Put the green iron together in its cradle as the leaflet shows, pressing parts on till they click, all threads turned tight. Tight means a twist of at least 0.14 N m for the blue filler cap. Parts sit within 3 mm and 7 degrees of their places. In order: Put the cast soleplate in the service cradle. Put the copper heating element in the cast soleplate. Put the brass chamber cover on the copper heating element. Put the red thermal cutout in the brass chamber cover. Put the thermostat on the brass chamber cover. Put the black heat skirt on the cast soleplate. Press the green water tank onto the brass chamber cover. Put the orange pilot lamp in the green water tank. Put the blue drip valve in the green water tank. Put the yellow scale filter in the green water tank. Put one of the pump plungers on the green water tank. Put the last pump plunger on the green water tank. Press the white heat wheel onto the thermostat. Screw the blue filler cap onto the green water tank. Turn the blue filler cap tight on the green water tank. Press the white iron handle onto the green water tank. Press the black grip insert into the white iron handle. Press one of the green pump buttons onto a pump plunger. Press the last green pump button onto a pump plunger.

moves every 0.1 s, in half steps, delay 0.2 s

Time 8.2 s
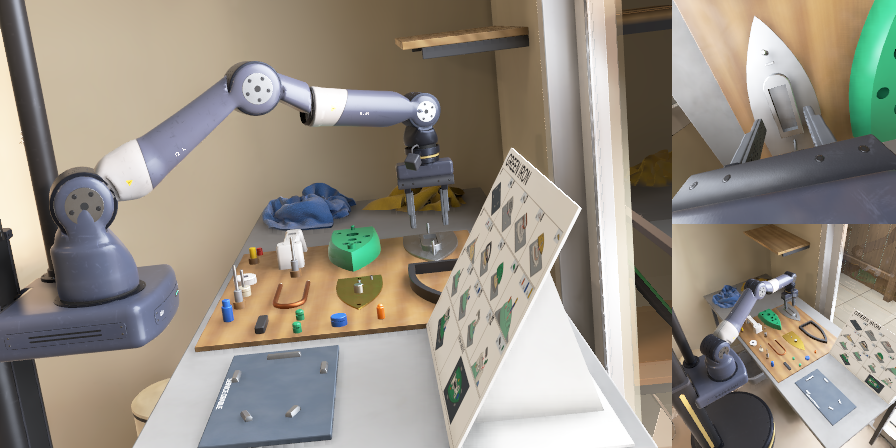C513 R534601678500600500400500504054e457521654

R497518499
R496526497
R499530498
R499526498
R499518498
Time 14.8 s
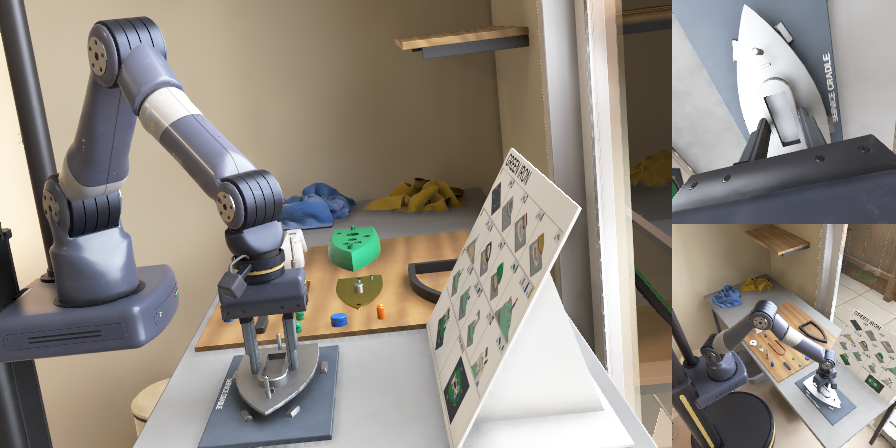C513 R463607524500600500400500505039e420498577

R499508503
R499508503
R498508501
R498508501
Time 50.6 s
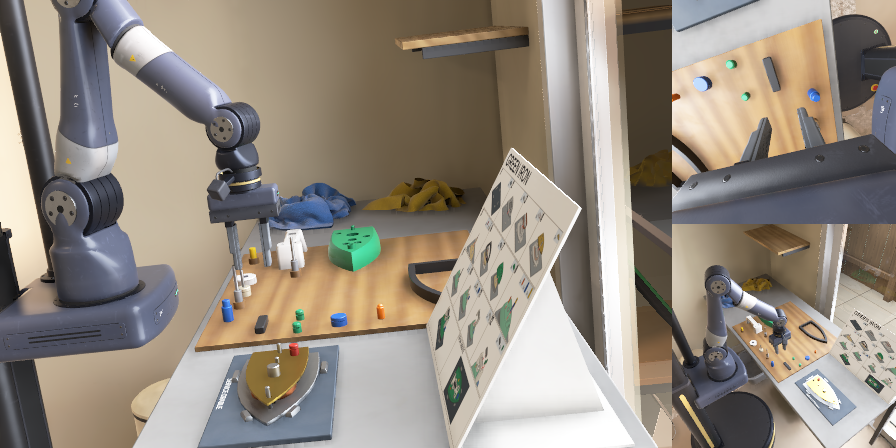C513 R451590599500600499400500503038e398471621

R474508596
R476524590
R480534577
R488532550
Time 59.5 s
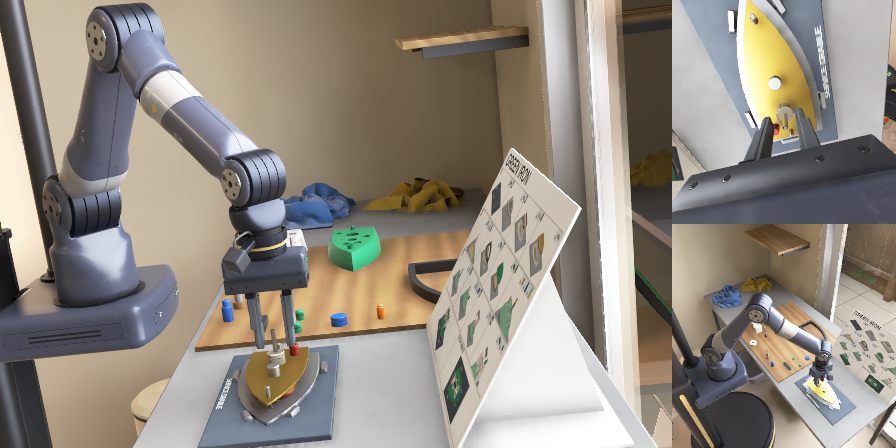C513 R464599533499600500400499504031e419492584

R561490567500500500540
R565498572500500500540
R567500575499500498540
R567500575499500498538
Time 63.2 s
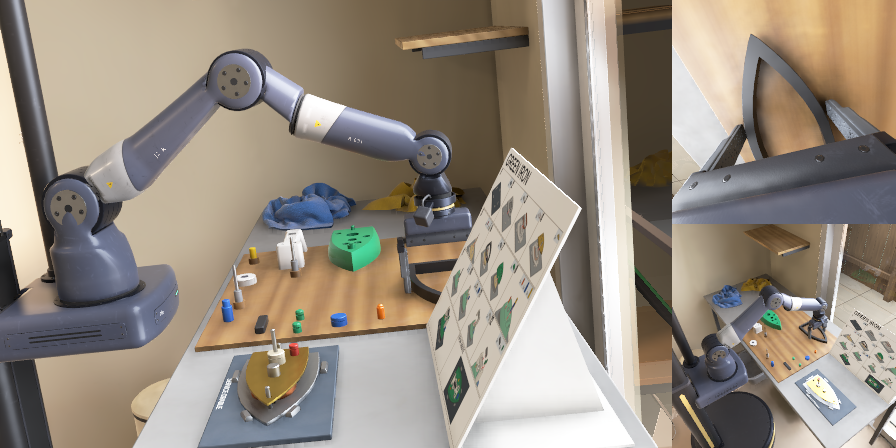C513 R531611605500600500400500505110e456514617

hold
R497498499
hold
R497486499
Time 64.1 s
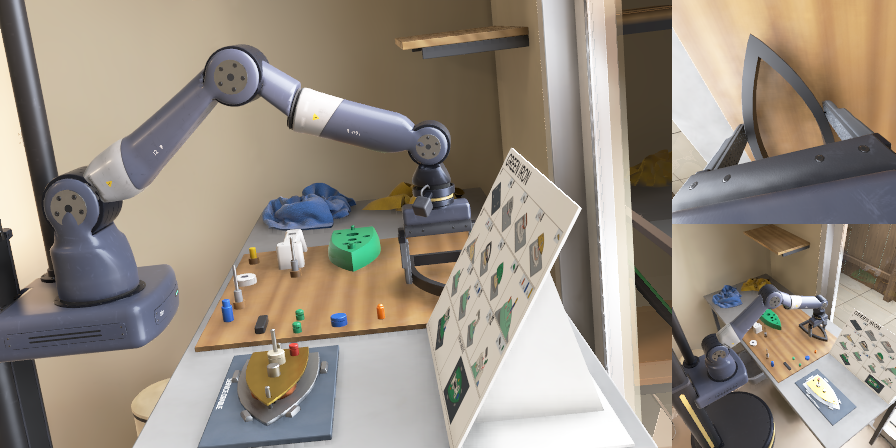C513 R530607605500600499400500505102e455512617

R487414484
R473416467
R456428447
R446444433
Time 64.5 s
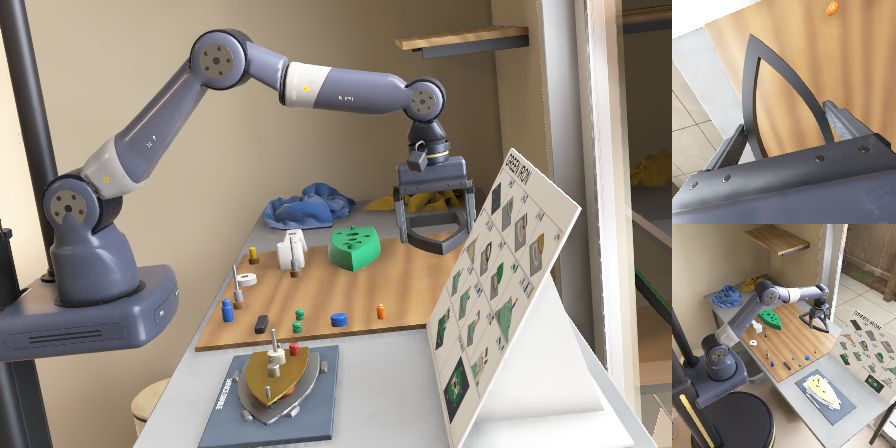C513 R530589604500600499400500505102e450504617

R438464422
R435488421
R433498418
R433498418
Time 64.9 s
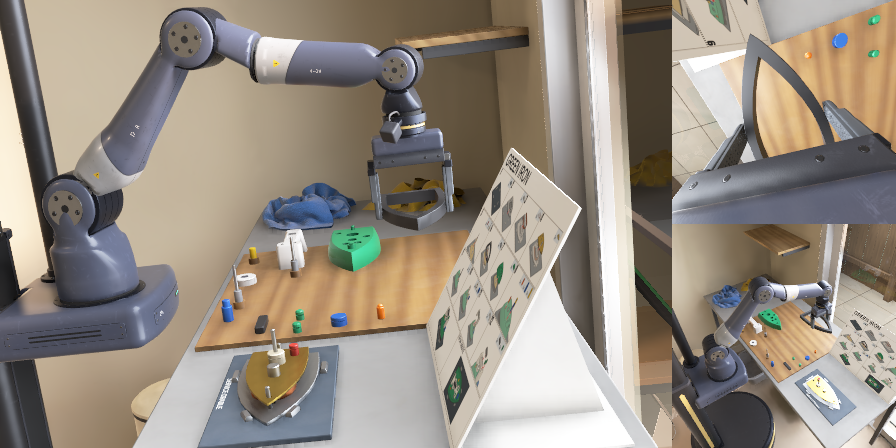C513 R518575589500600500400500505102e440495612

R433498418
R433498418
R434498419
R434498419
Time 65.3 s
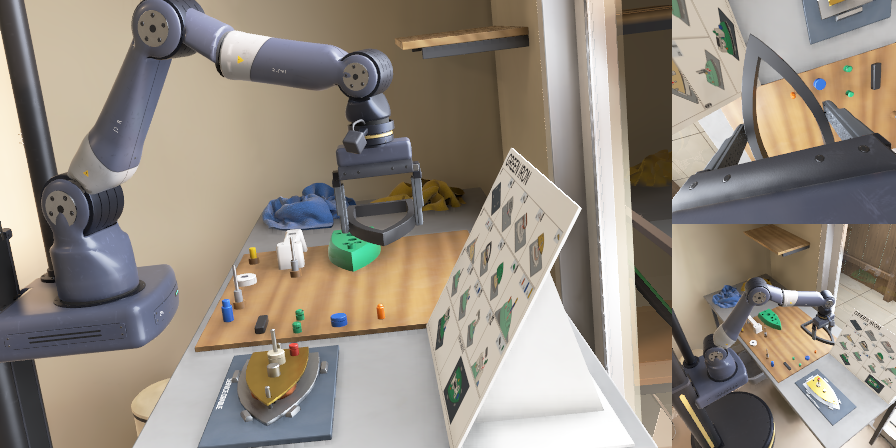C513 R506575574500600500400500505102e431490605

R433498418
R433498418
R437500420
R436500419
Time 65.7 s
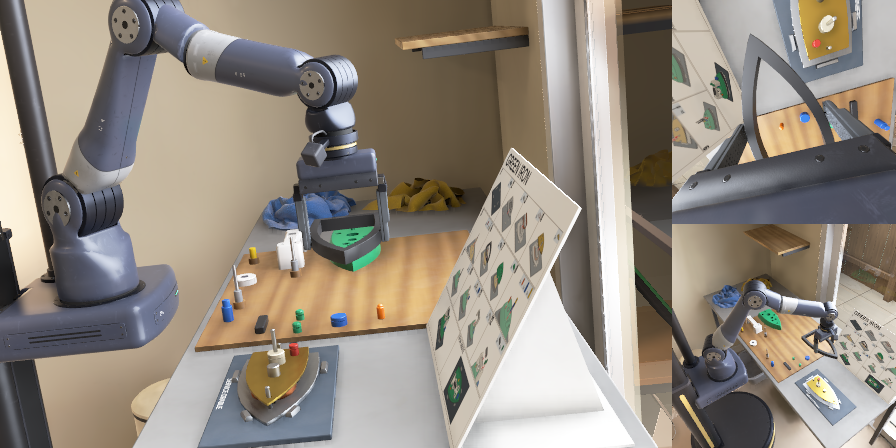C513 R490575553500600500400500505102e424487598

R434510419500498500500
R435524421
R441542427
R445558432
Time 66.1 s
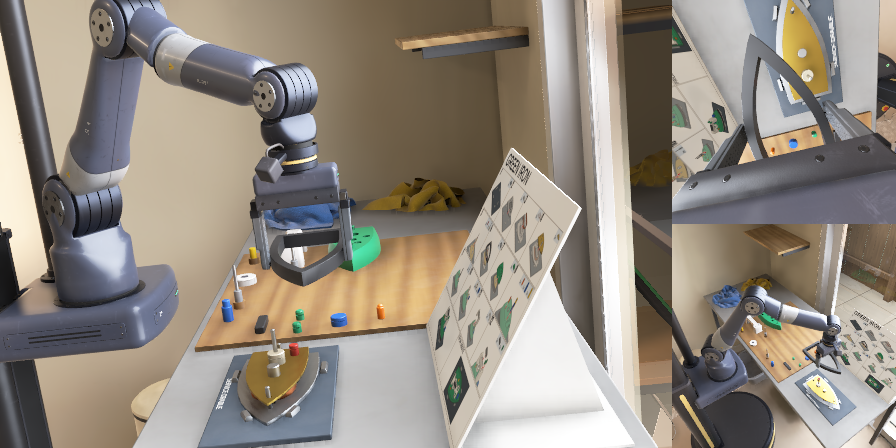C513 R476576535500600500400500504102e419488590

R458566447
R469570464
R483572482
R494570494
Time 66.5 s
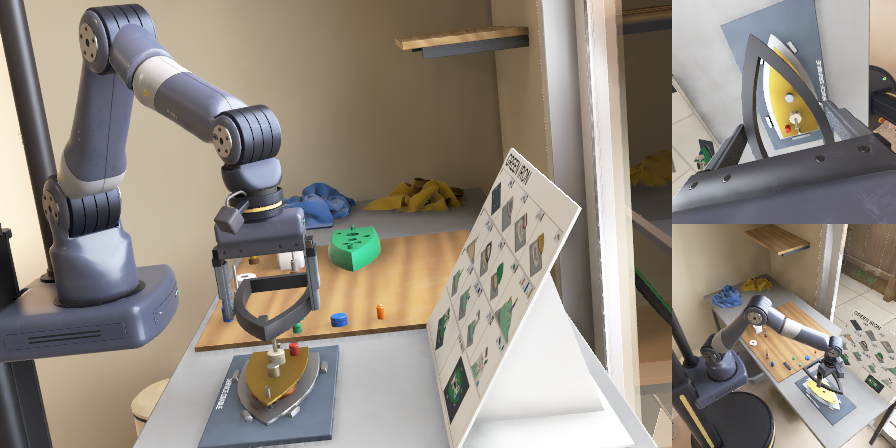C513 R464588520500600500400500504102e417493580

R500554500
R499532503
R499514503
hold
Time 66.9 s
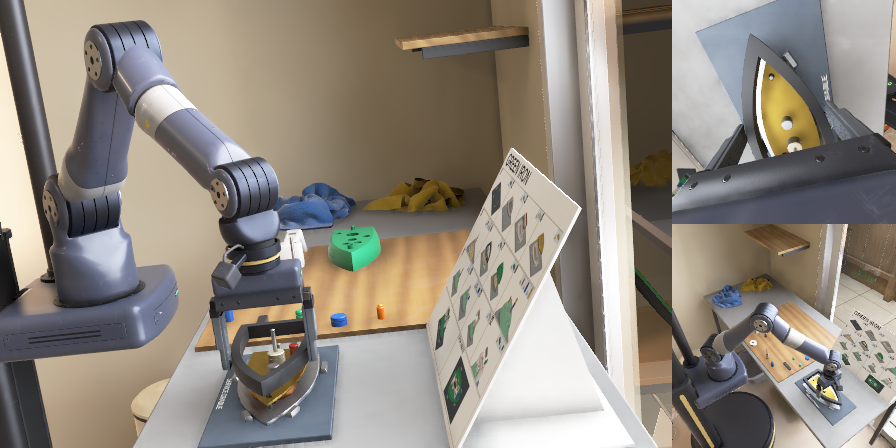C513 R462603517499600500400499504102e419499574

hold
hold
R498500501500502500500
R499506503
R499508503
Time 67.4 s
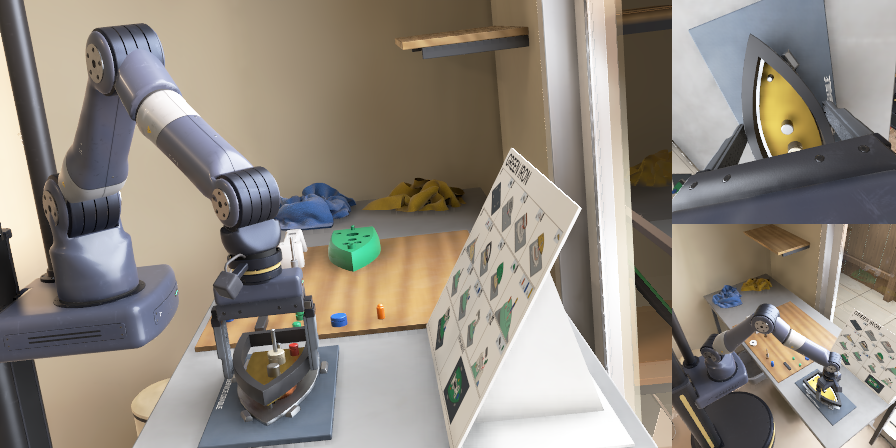C513 R462605517500600500400500504102e420500574

R498508501
R498510501
R498510501
R499510503
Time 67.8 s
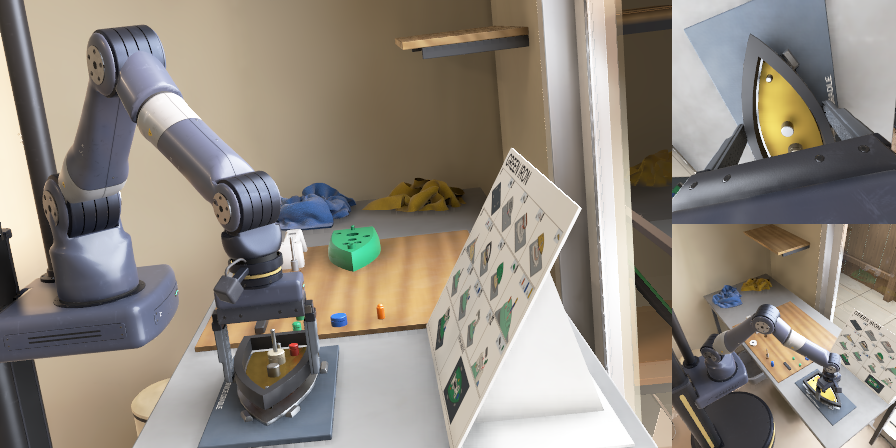C513 R462606517499600500400499505102e420501573

R499510503
R500508500
R500508500
R498506501
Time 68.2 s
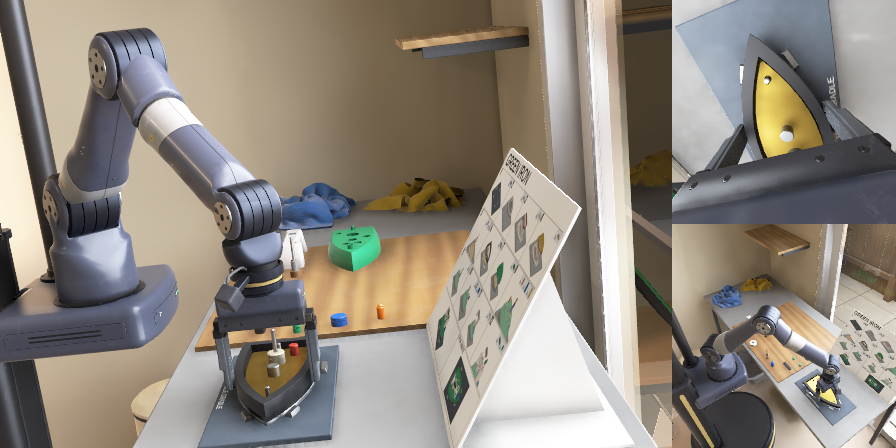C513 R462609518499600500400499505102e421502573

R498504501
hold
hold
R498498501
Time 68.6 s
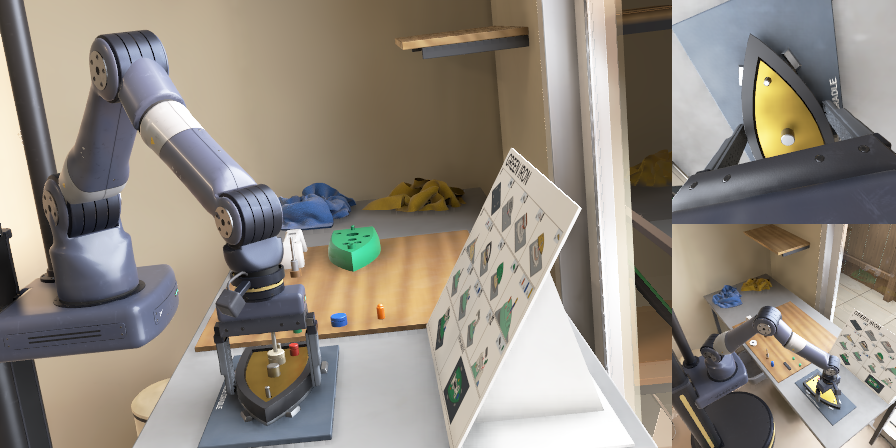C513 R462610517500600500400500505102e421503572

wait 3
R500498500500500500510
hold
hold
R499500503
R499496503
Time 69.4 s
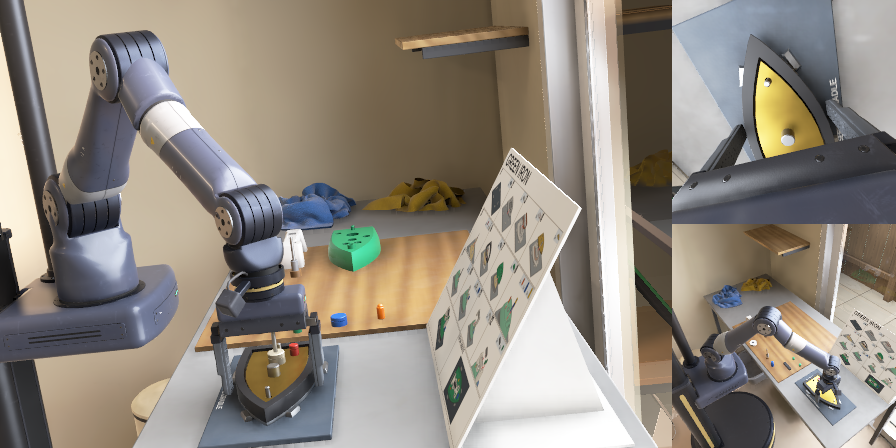C513 R462610517499600500400499505110e421503572

R499482503
R501466511
R506444533
R511434558
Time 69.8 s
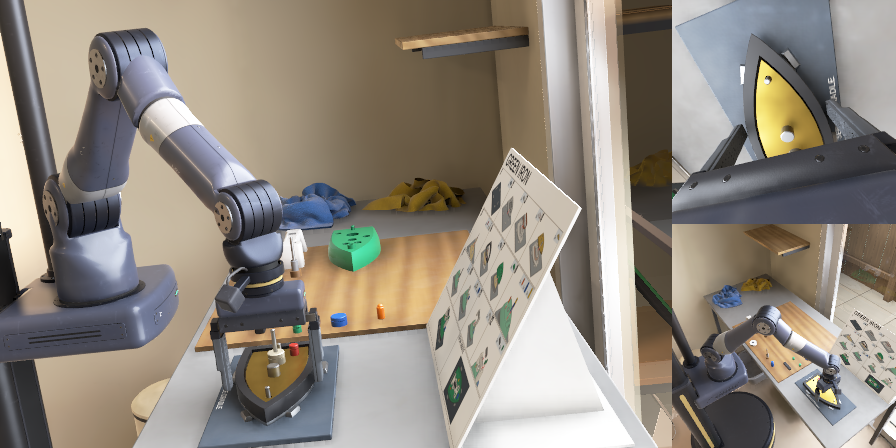C513 R462608518499600500400499505110e421502573

R515452583
R519480599
R522494604
R521498602
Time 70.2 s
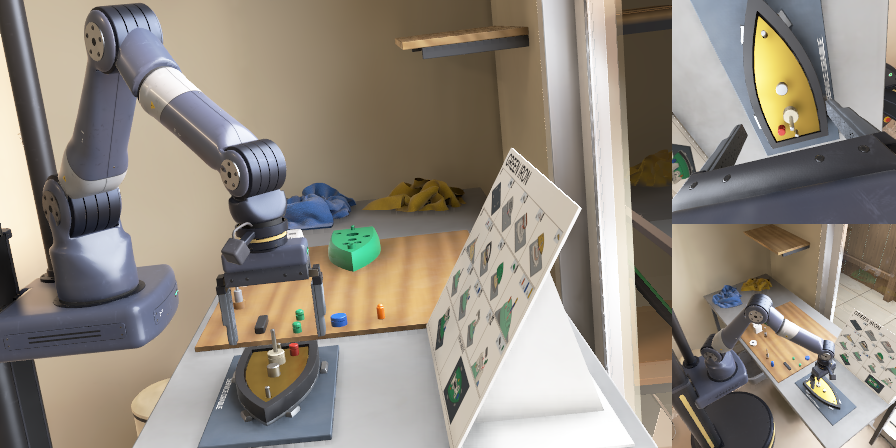C513 R465597532500600500400500505110e419493582

R520498605
R519498603
R522498604
R522498604
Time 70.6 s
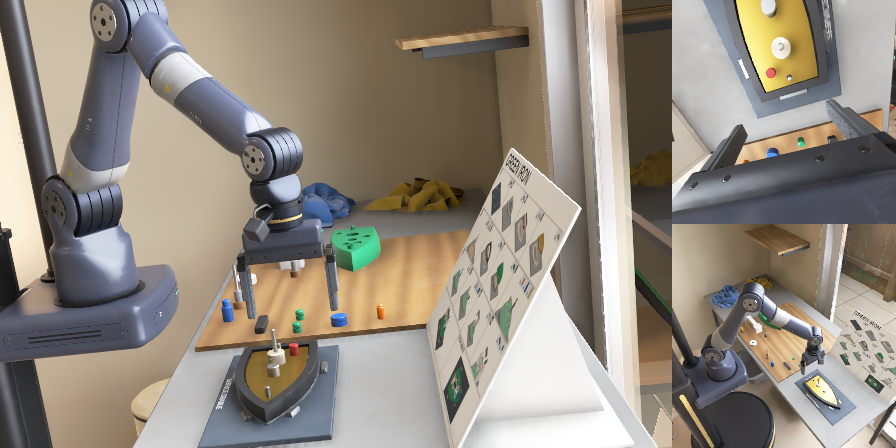C513 R470597555500600499400500505110e419486595

R521500602
R519500603
R519500603
R521498602
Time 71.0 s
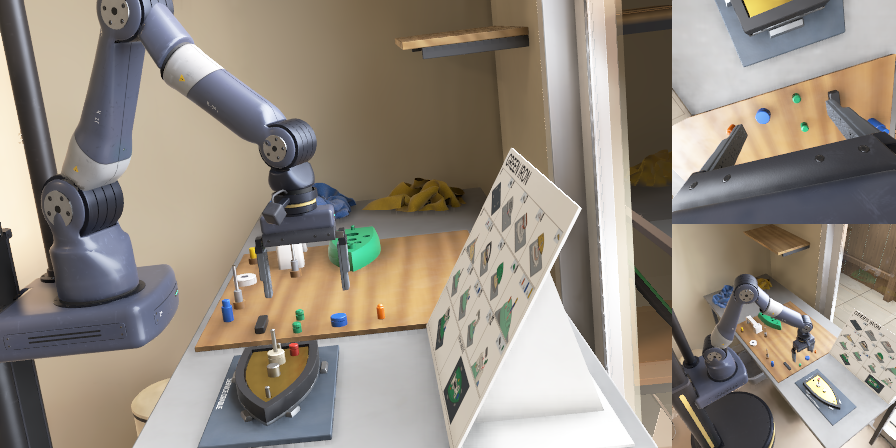C513 R475597578500600499400500505110e420482606

R521498602
R520498605
R520498601
R521500602
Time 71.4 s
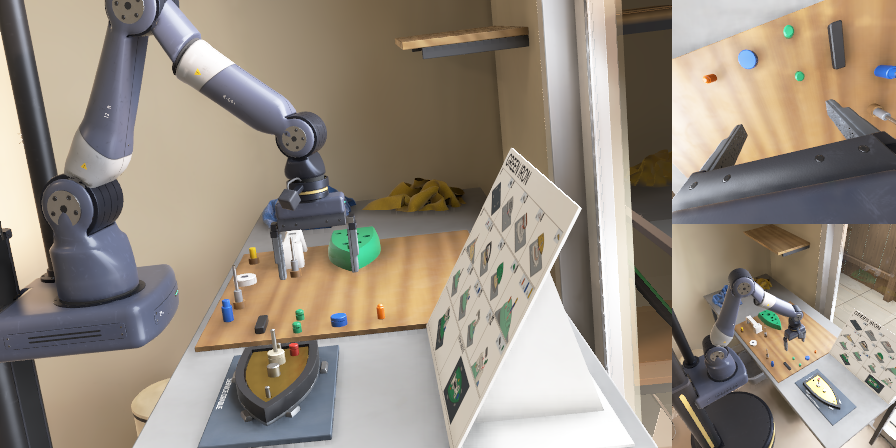C513 R479597601500600499400500505110e421480616

R521500602
R522498601
R522498600
R521500602
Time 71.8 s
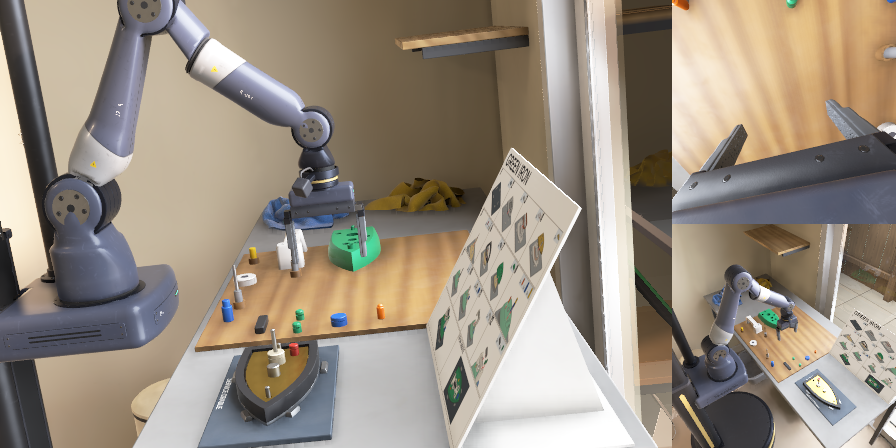C513 R484597624500600499400500505110e423480626

R521500602
R520498601
R520498601
R521500602
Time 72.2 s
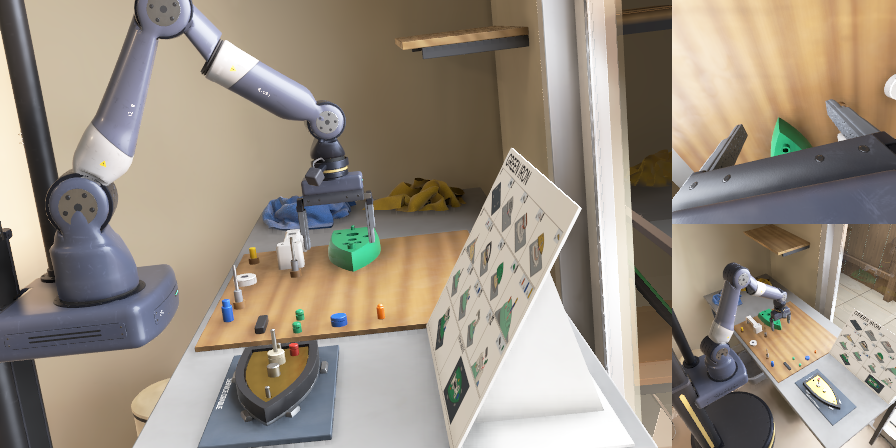C513 R489597646500600499400500505110e426482636

R518500597
R515500583
R509506552
R505510527
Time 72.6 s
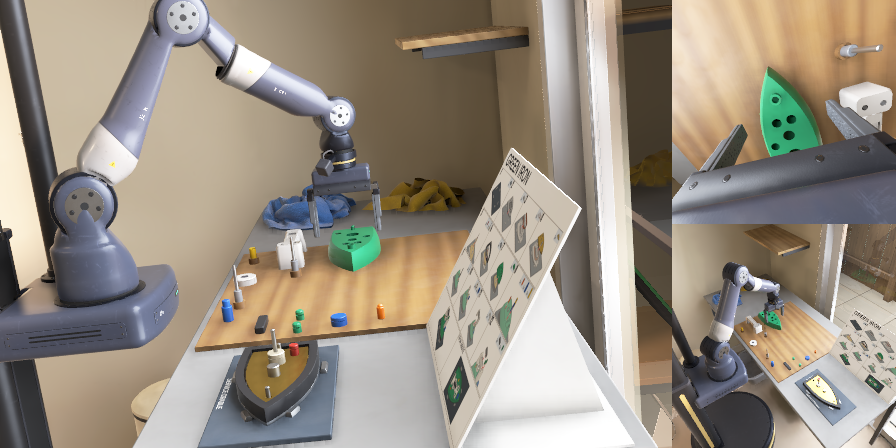C513 R493597668500600499400500505110e430486646

R502504508
hold
hold
hold
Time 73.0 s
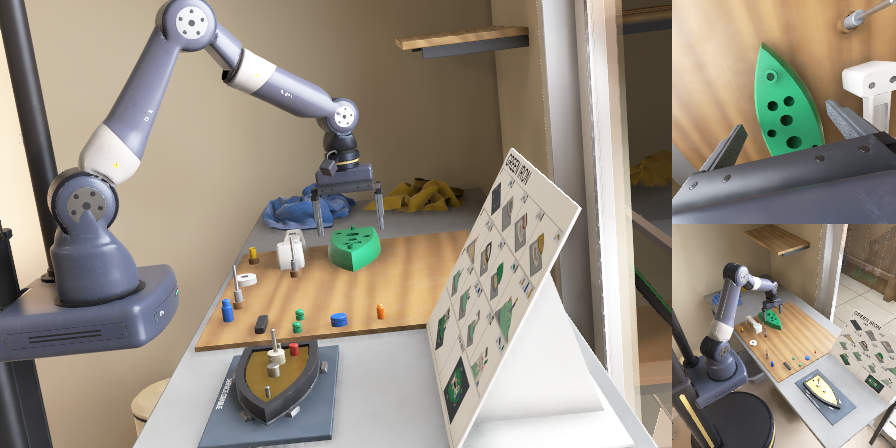C513 R495599674500600500400500505110e432489650

hold
R498498496
hold
R498498496
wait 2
R499510498
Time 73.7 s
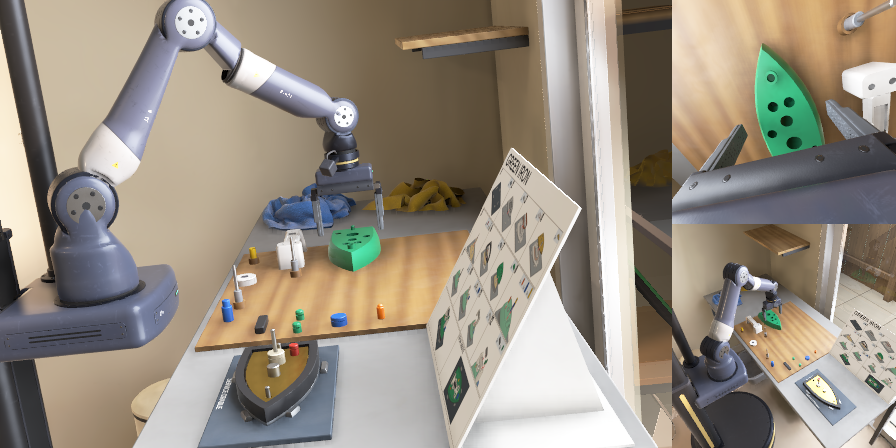C513 R495598673500600500400500505110e432489650

R499520498500498500500
R499530498
R499536498
R497536499
R497532499
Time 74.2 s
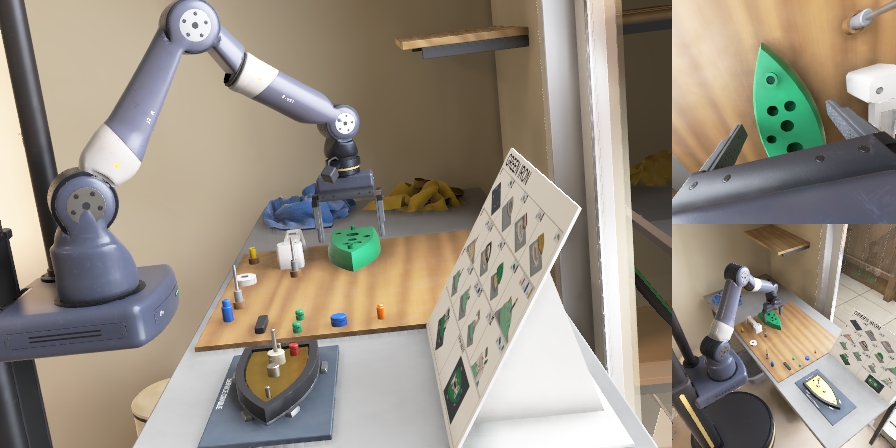C513 R495603673500600500400500504110e434490650

R497526499
R499518498
R499508498
R499502498
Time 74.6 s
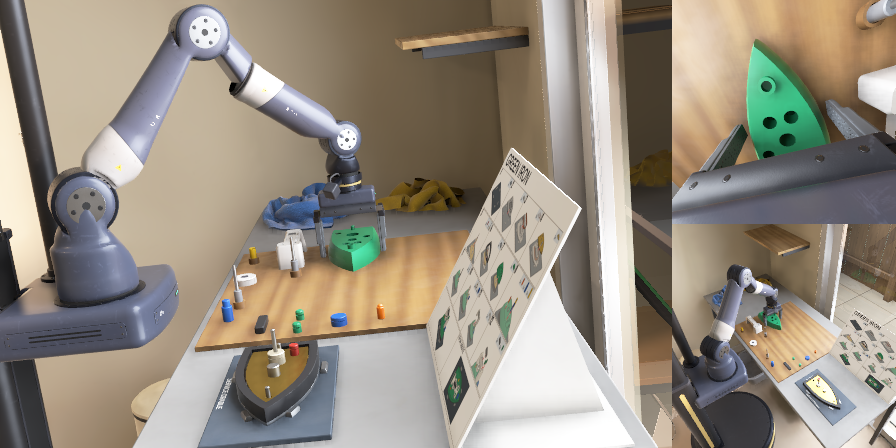C513 R495610674500600500400500504110e437494652

hold
R499498498500500500479
hold
hold
hold
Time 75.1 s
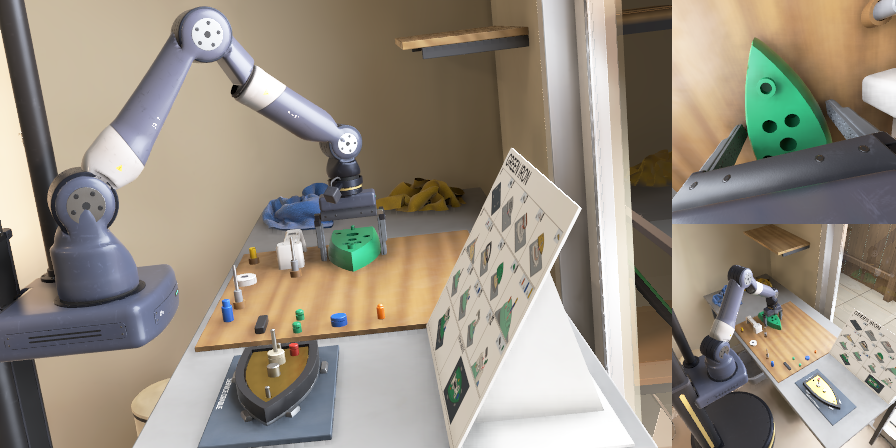C513 R495611673500600500400500504110e438494652

hold
hold
hold
hold
R497492499
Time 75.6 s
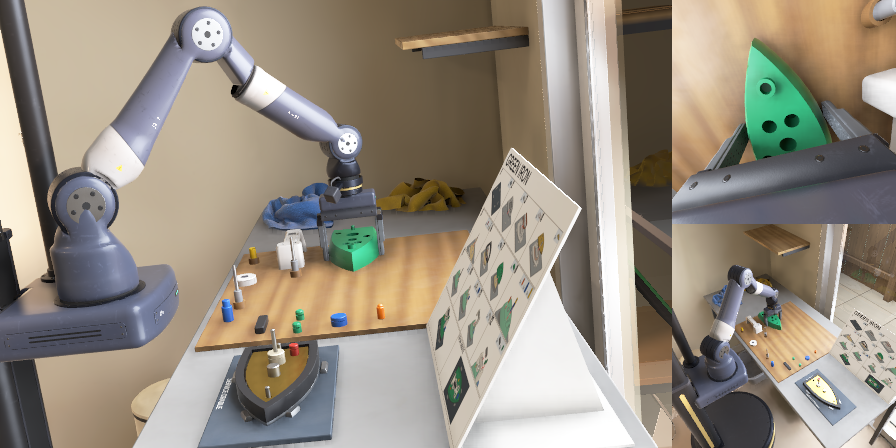C513 R495611673500600500400500504099e438494652

R496478497
R494456485
R492434464
R489424445
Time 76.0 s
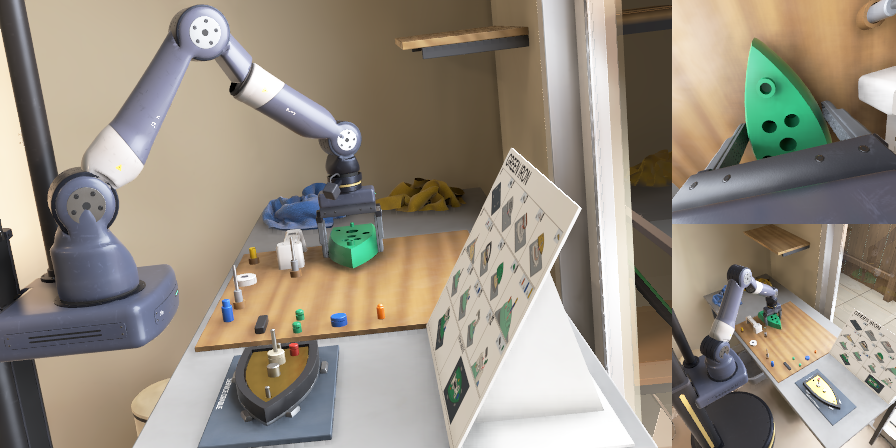C513 R494609673500600500400500504099e437493652

R485424429
R480438416
R479458405
R479478402
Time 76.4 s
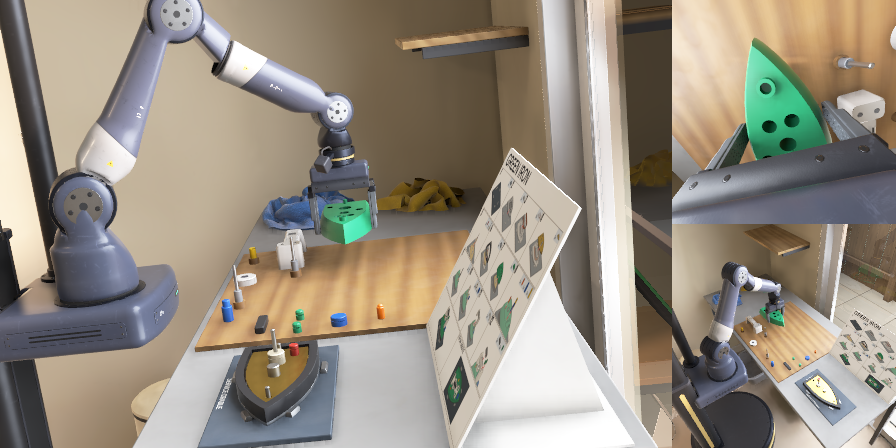C513 R492593660500600500400500504099e428485644

R478490400
R478498399
R478500399
R478498399
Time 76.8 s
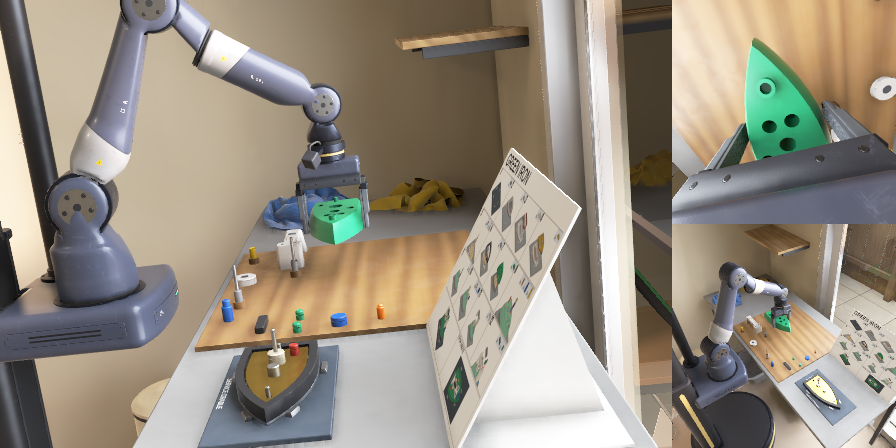C513 R487589639500600500400500504099e421479634

R478496400
R478498399
R478498399
R478498400
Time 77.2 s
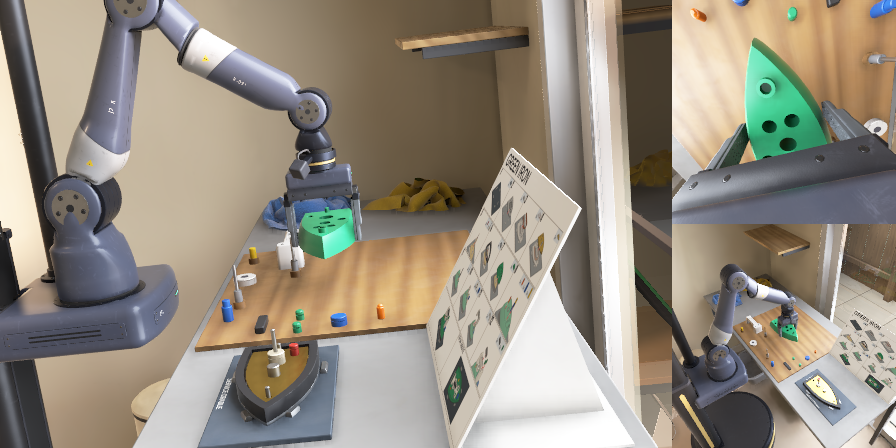C513 R482589616500600500400500504099e418477625

R478498400
R478498400
R478498399
R478500399
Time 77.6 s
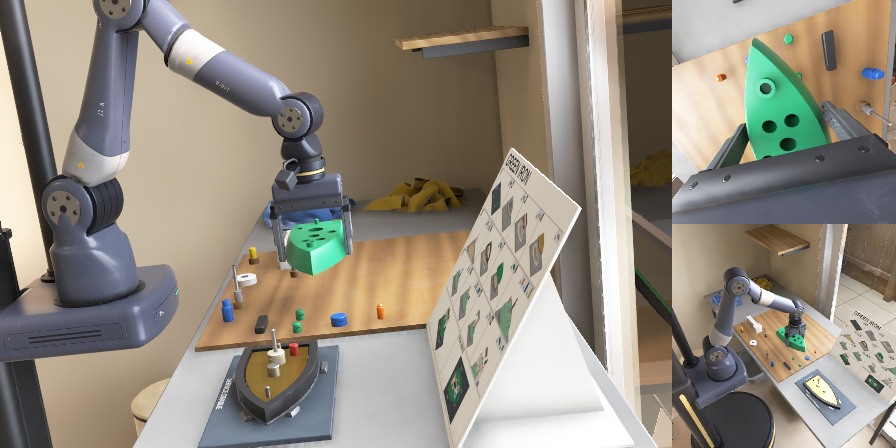C513 R478589594500600500400500504099e416477617

R479500402
R479498398
R478498399
R478498399
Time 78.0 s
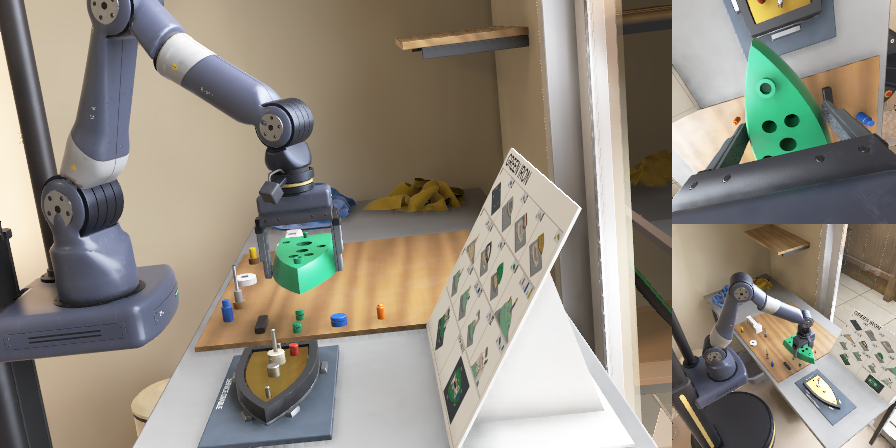C513 R473589572500600500400500504099e416479608

R479498402
R478498400
R478498400
R478498399
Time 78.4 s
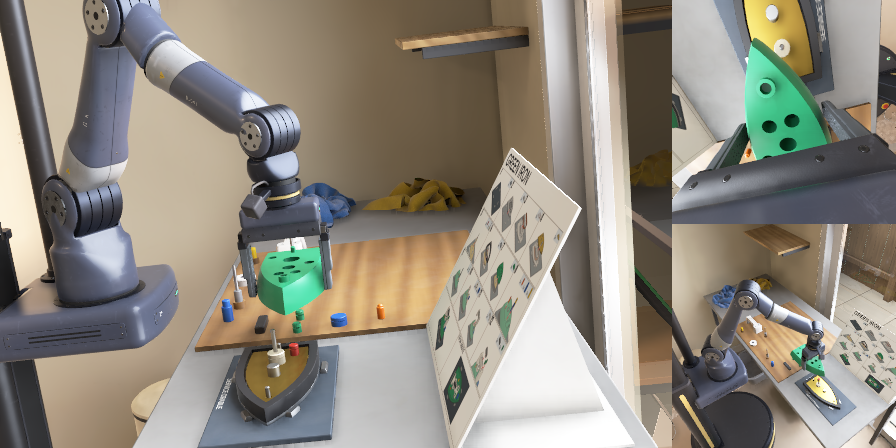C513 R469589550499600500400499504099e416483597

R478500399
R480502411
R484506423
R489520445
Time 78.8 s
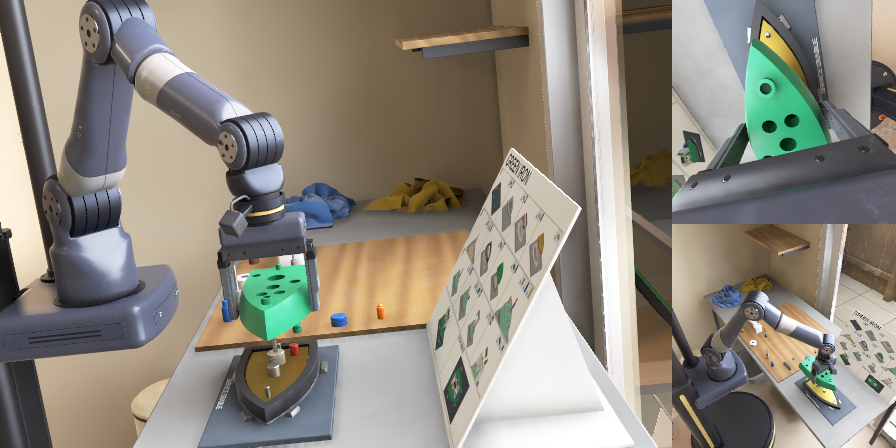C513 R464589527499600500400499504099e417489585

R492542472
R496546493
R498534501
R499518503
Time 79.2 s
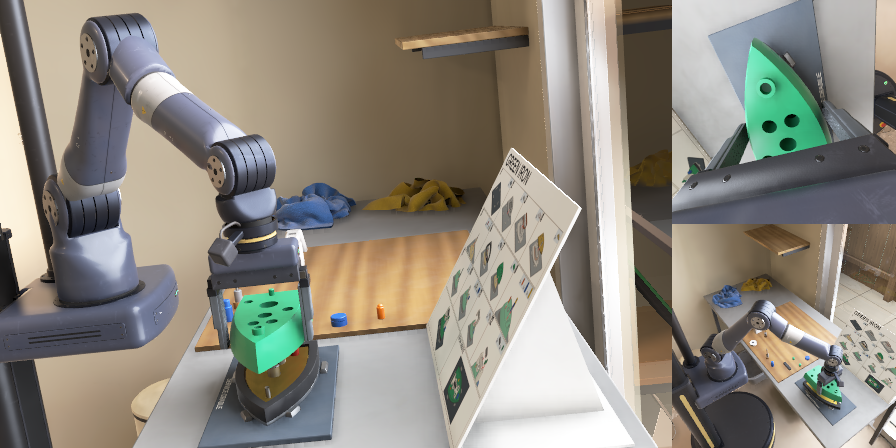C513 R462596517499600500400499504099e418496577

hold
hold
hold
hold
hold
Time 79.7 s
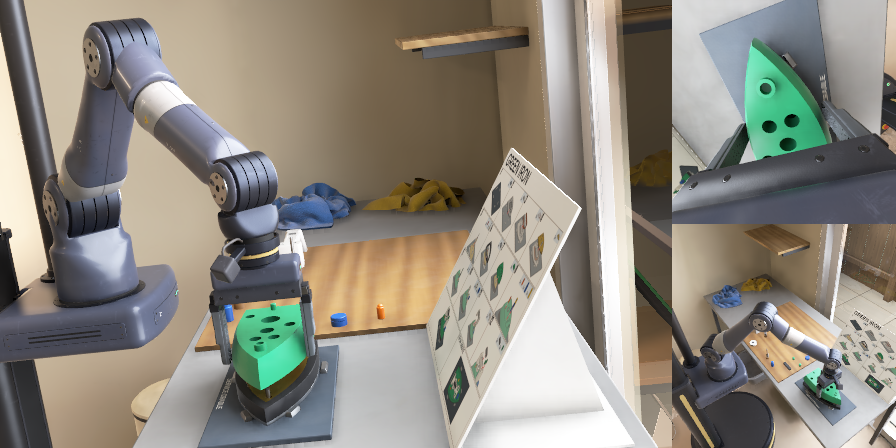C513 R462600517499600500400499504099e419498575

R500498504
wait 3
R498498501
R498502501
R498506501502498499500
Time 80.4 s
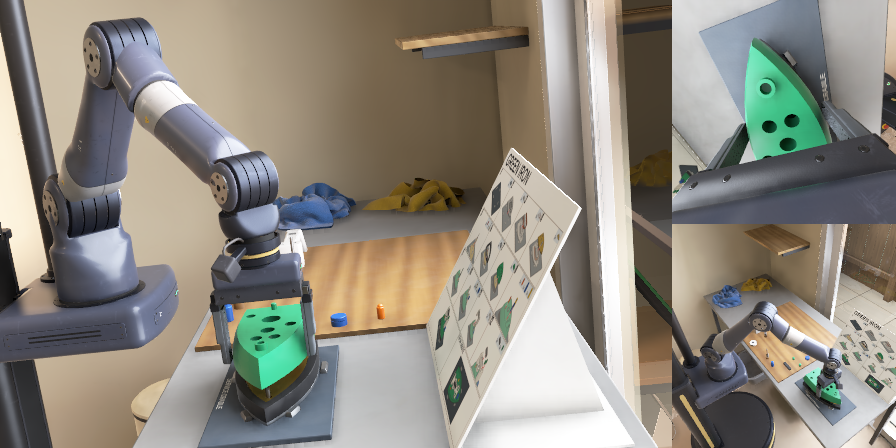C513 R462600518499600500400499504099e419498575

R498510501
R500510500
R500510500
R498508501
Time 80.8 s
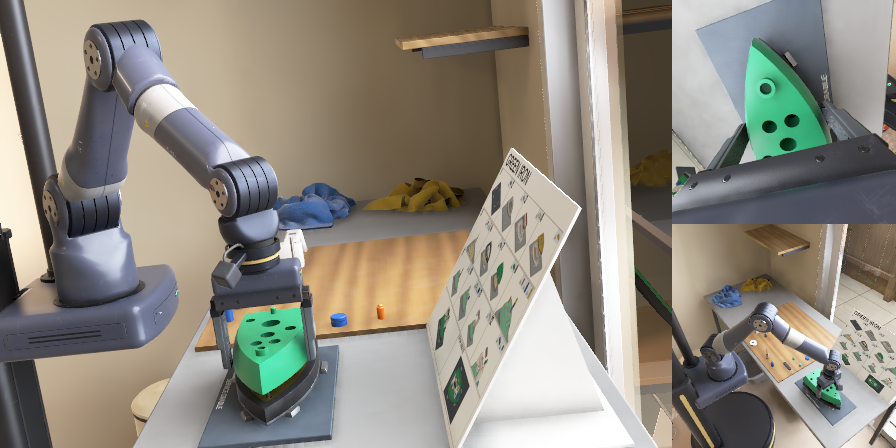C513 R462602518500600501400500503099e419499575

R498508501
R499508503
R499508503
R499506503
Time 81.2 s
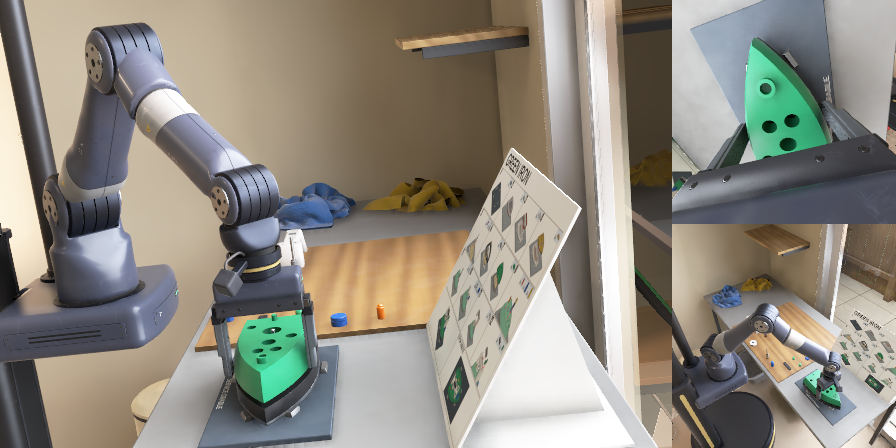C513 R462604517500600500400500503099e420500574

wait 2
R498506501
R498512501499502498500
R499518503
R497526504
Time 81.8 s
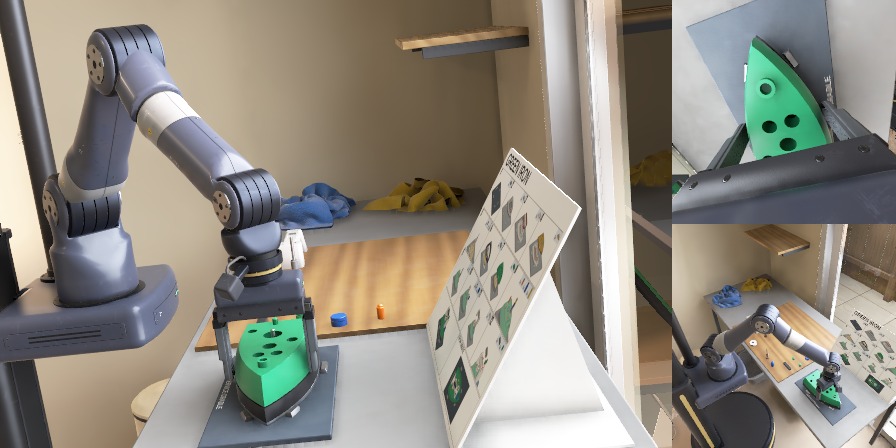C513 R462605518499600500400499503099e420501573

R497530504
R497532504
R496532505
R497530504
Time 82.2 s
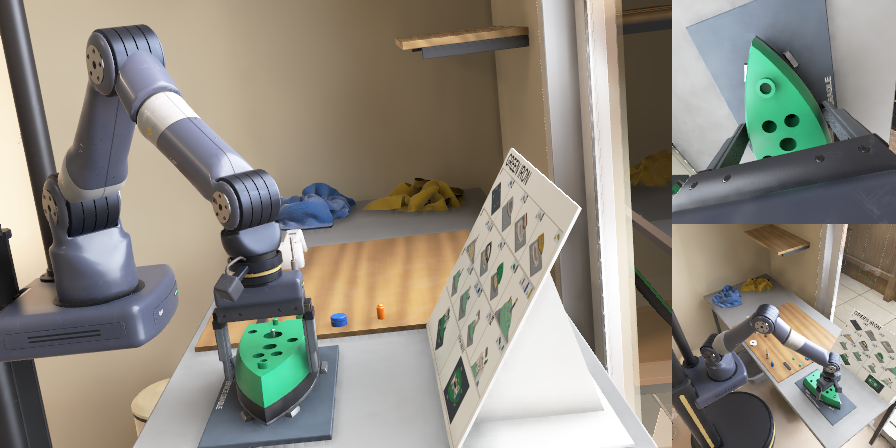C513 R462606518499600500400499503099e420501573

R499518503
R498504501
R500502500
hold
hold
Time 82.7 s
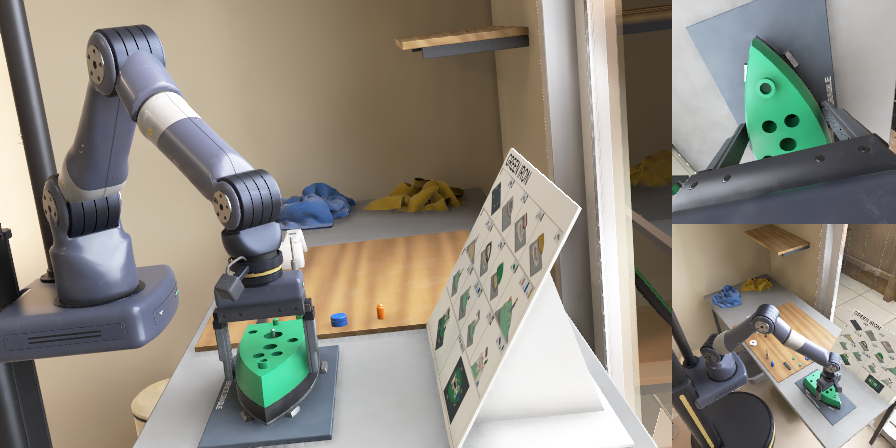C513 R462606518499600500400499503099e420501574

R498498501500500500500
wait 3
R498498501500500500510
R498498501500500500509
hold
hold
